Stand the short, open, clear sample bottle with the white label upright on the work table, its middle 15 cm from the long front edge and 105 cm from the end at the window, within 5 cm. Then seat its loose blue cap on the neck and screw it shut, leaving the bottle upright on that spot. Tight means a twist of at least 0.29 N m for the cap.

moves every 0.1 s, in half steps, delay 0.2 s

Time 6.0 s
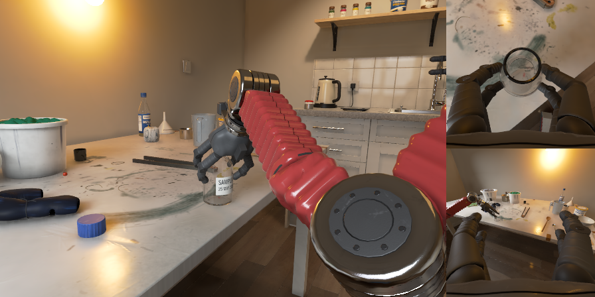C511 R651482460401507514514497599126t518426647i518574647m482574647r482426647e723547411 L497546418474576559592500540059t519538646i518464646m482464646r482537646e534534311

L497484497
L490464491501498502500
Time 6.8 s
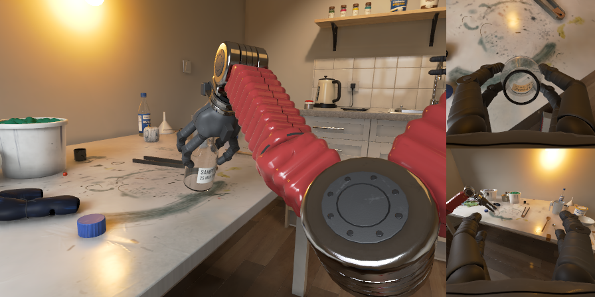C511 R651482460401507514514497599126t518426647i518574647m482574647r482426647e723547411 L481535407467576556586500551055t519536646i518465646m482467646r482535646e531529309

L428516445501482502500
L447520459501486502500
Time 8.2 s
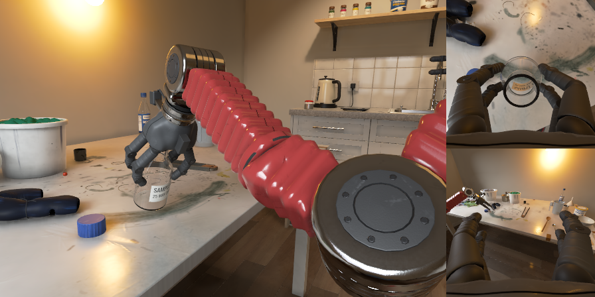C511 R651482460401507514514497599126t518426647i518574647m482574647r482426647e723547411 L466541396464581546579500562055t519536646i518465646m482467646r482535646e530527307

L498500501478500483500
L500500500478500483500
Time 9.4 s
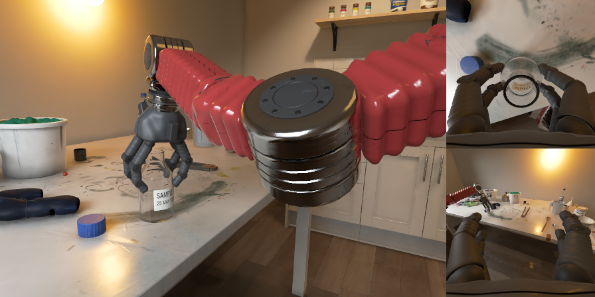C511 R651482460401507514514497599126t518426647i518574647m482574647r482426647e723547411 L466545395484597518579501562055t519536646i518465646m482467646r482535646e518511318

Lt500501500i500499500m500499500r500501500
hold
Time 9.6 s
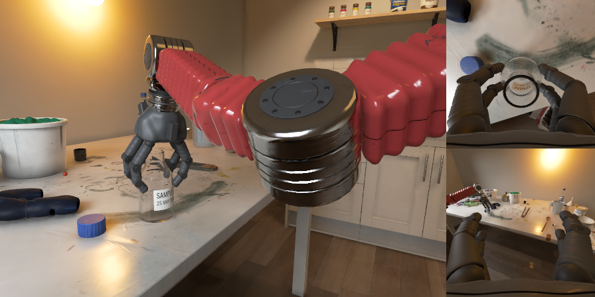C511 R651482460401507514514497599126t518426647i518574647m482574647r482426647e723547411 L466545396484597518579501562056t519536646i518465646m482466646r482535646e518511318

Lt500501500r500501500
Lt500501500i500499500m500499500r500501500
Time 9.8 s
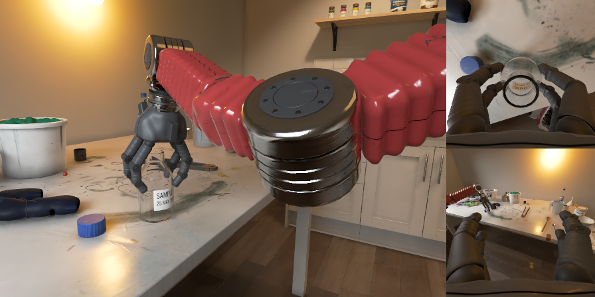C511 R651482460401507514514497599126t518426647i518574647m482574647r482426647e723547411 L466545396484597518579501562059t519538646i518463646m482465646r482536646e518511318

Lt500503500i500498500m500497500r500503500
Lt500507500i500493500m500491500r500508500
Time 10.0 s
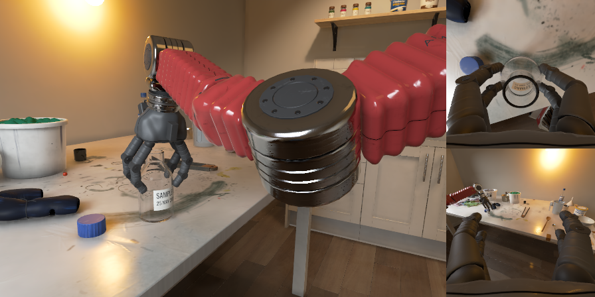C511 R651482460401507514514497599126t518426647i518574647m482574647r482426647e723547411 L466545396484597518579501562060t519538646i518463646m482465646r482537647e518511318

Lt500510500i500490500m500488500r500510500
Lt499511500i500488500m500487500r500511500
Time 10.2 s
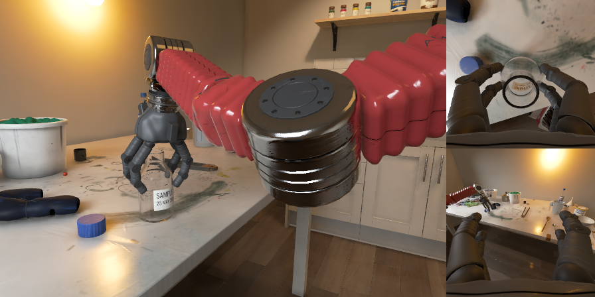C511 R651482460401507514514497599126t518426647i518574647m482574647r482426647e723547411 L466545396484597518579501562065t519541646i518461646m482462646r482539647e518511318

Lt499506500r500508500
hold
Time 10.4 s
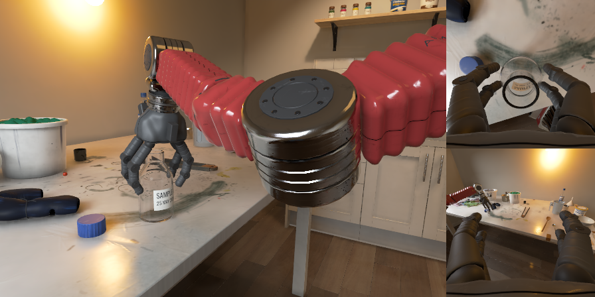C511 R651482460401507514514497599126t518426647i518574647m482574647r482426647e723547411 L466545396484597518579501562082t519550646i518452646m482452646r482548647e518511318

hold
hold
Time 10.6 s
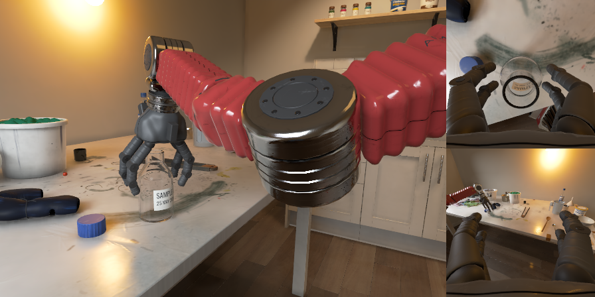C511 R651482460401507514514497599126t518426647i518574647m482574647r482426647e723547411 L466545396484597518579501562085t518551646i518450646m482450646r482550647e518511318

L501496497
L501486497
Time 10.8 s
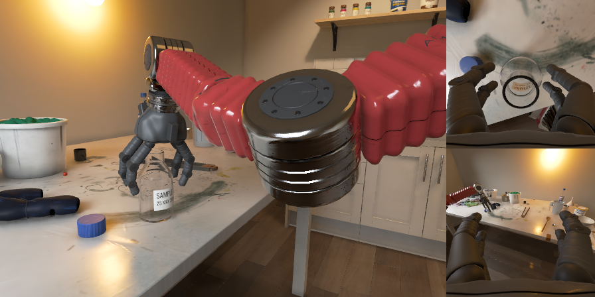C511 R651482460401507514514497599126t518426647i518574647m482574647r482426647e723547411 L466545396484597518579501562086t518551646i518449646m482449646r482551647e518511318

L503472497
L506448493
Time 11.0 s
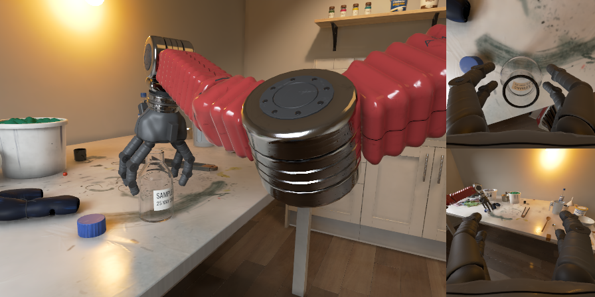C511 R651482460401507514514497599126t518426647i518574647m482574647r482426647e723547411 L466545395484597518579501562086t518551646i518449646m482449646r482551647e518511318

L507428491
L508414488e482446488
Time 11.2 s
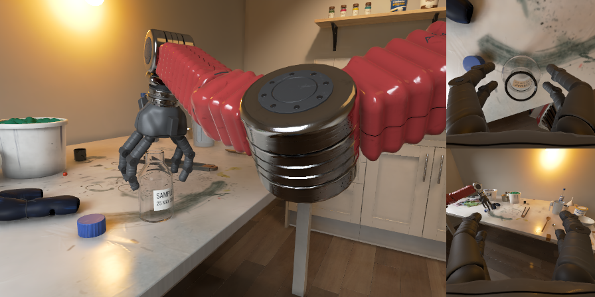C511 R651482460401507514514497599126t518426647i518574647m482574647r482426647e723547411 L467540395484597518579502562086t518551646i518449646m482449646r482551647e517508318

L508408488499496498500e479424481
L498424484501476493500e481428486
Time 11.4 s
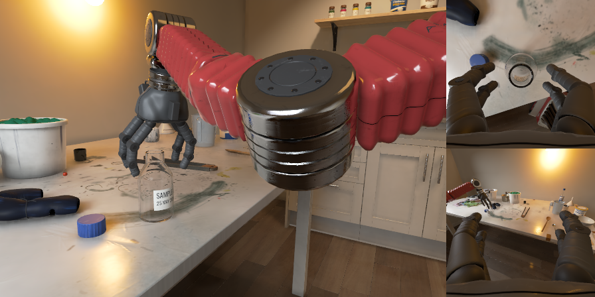C511 R651482460401507514514497599126t518426647i518574647m482574647r482426647e723547411 L468529394484597518578502562086t518551646i518449646m482449646r482551647e515503317

L485444480504454490500e485436491
L475470480505440487500e491450493
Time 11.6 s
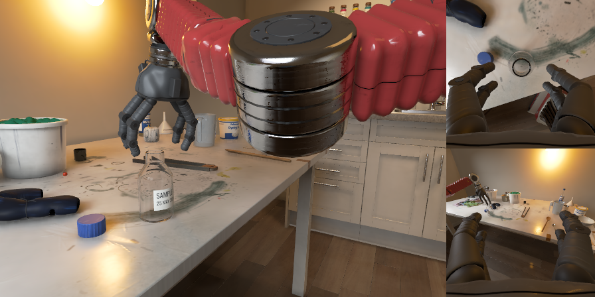C511 R651482460401507514514497599126t518426647i518574647m482574647r482426647e723547411 L467521392485597517571499571086t518551646i518449646m482449646r482551647e513495315

L468492481505434485500e495464498
L466506481505430485500
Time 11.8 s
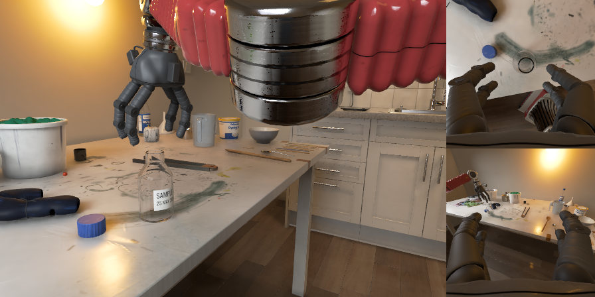C511 R651482460401507514514497599126t518426647i518574647m482574647r482426647e723547411 L464519390486598515553494585086t518551646i518449646m482449646r482551647e512489314

L465510484505430487500
L468512485504432490500
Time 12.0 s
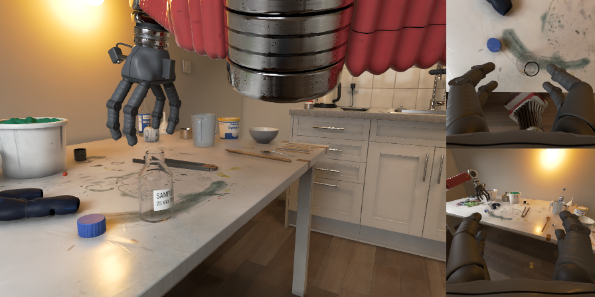C511 R651482460401507514514497599126t518426647i518574647m482574647r482426647e723547411 L461520388487598514535491593086t518551646i518449646m482449646r482551647e511487314

L470514484504432490500e497502514
L472518485504432490500e499514518
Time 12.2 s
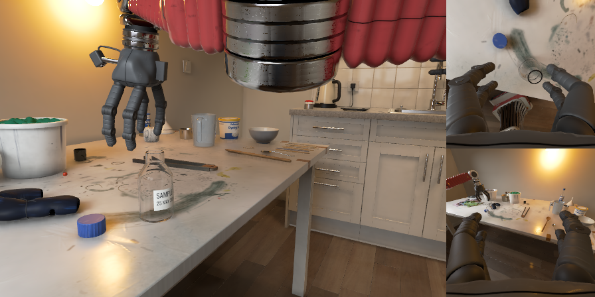C511 R651482460401507514514497599126t518426647i518574647m482574647r482426647e723547411 L458522387488599512510489599086t518551646i518449646m482449646r482551647e511485315

L473524487504430488500e499520524
L473524487503430490500e500522526
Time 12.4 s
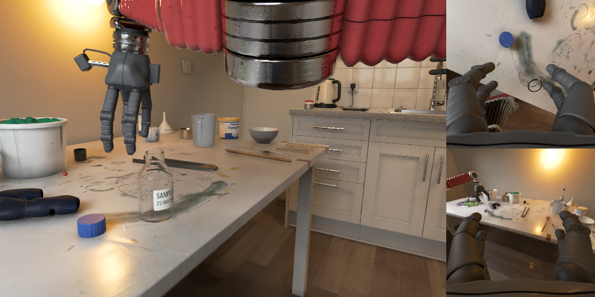C511 R651482460401507514514497599126t518426647i518574647m482574647r482426647e723547411 L455524385489599511484487598086t518551646i518449646m482449646r482551647e511487317

L476528488501430491500
L478530488501430491500
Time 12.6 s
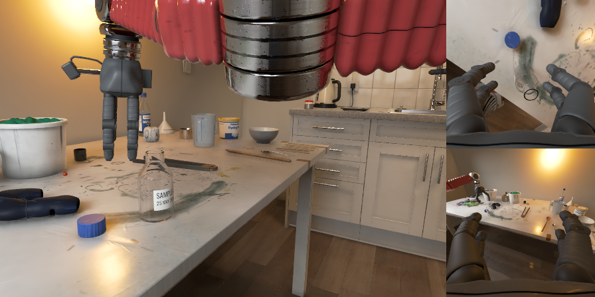C511 R651482460401507514514497599126t518426647i518574647m482574647r482426647e723547411 L452527384491599510459488590086t518551646i518449646m482449646r482551647e511489320

L478530488501430493500
L478530488500428494500
